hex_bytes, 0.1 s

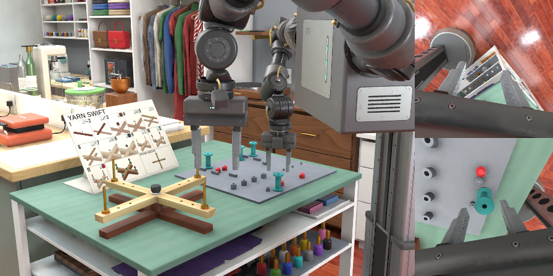R 236 509 1626, 0 100 0, 97 0 -26, 53. L 14 264 885, 0 100 0, -99 0 16, 60. Base. Camera 600, 0 24 97, 100 1 0

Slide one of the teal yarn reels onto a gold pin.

80080080080080080084380080080080080080074C800800800
